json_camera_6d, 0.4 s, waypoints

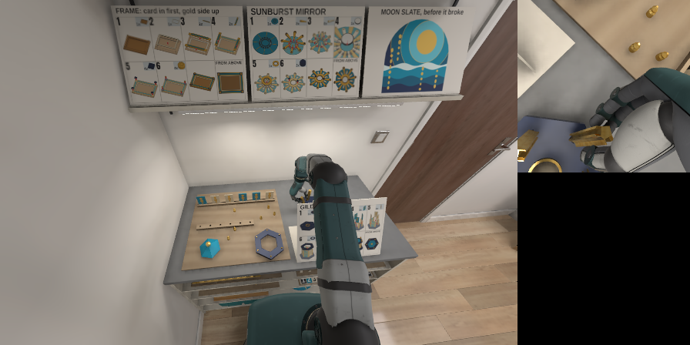R 251 146 982, 59 58 56, -80 52 31, 21, tips 15 28 124, 24 64 125, 6 65 125. Base. Camera 1706, 0 -74 -68
{"arm": {"position": [0.251, 0.146, 0.982], "rotation": [0.113, 0.625, -0.772, -0.796, 0.522, 0.306], "gripper": 0.021, "thumb": [0.015, 0.028, 0.124], "index": [0.024, 0.064, 0.125], "middle": [0.006, 0.065, 0.125]}, "base": [0.000, 0.000, 0.000]}

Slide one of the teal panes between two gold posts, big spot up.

{"arm": {"position": [0.275, 0.143, 0.981], "rotation": [0.118, 0.636, -0.763, -0.796, 0.520, 0.311], "gripper": 0.023, "thumb": [0.015, 0.027, 0.124], "index": [0.024, 0.066, 0.125], "middle": [0.006, 0.065, 0.125]}, "base": [0.000, 0.000, 0.001]}
